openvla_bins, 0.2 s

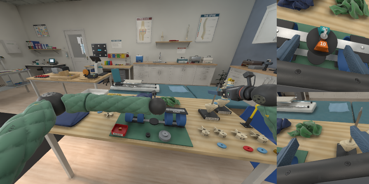R 499 -13 566, -5 -12 99, 98 -19 2, 110. L 121 112 659, 13 20 97, 99 7 -15, 93. Base. Camera 536, 0 -91 -41

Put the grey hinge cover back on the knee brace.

128 128 128 128 128 128 255 128 125 122 128 132 129 215 128 128 128
